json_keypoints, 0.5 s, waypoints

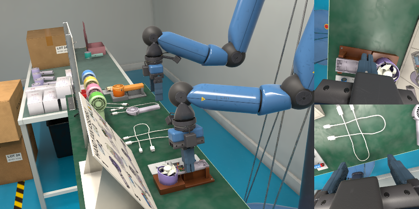R 482 -242 930, 0 0 -100, 0 -100 0, 94. L 461 139 829, -2 19 -98, 99 10 0, 2. Base. Camera 675 946 1398, -15 -91 -39, -98 19 -6
{"right": {"points": [481.9, -242.1, 1050.5, 481.9, -185.1, 930.5, 481.9, -299.1, 930.5]}, "left": {"points": [463.0, 115.7, 947.0, 471.6, 140.2, 829.4, 449.7, 137.9, 829.3]}, "base": [0.0, 0.0, 0.000]}

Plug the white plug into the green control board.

{"right": {"points": [482.0, -242.1, 1050.4, 482.1, -185.1, 930.4, 482.0, -299.1, 930.4]}, "left": {"points": [460.0, 103.6, 945.5, 467.7, 127.8, 827.8, 447.6, 125.7, 827.8]}, "base": [-0.1, 0.2, 0.000]}
